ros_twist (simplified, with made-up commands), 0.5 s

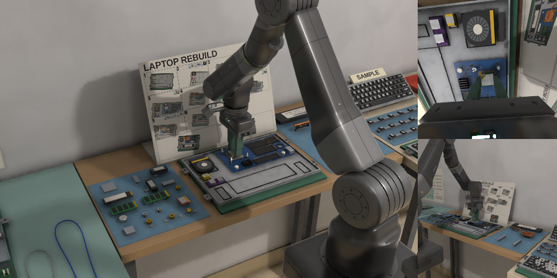R 562 31 37, 0 0 -100, 100 0 0, 27. Base. Camera -507 653 835, 76 -38 -52, -45 -89 -1

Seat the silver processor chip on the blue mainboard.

twist: {linear: {x: 0.000, y: -0.001, z: -0.010}, angular: {x: 0.01, y: -0.01, z: 0.01}}
gripper: {position: 0.000}
cmd_vel: {linear: {x: 0.000, y: 0.000}, angular: {z: 0.000}}
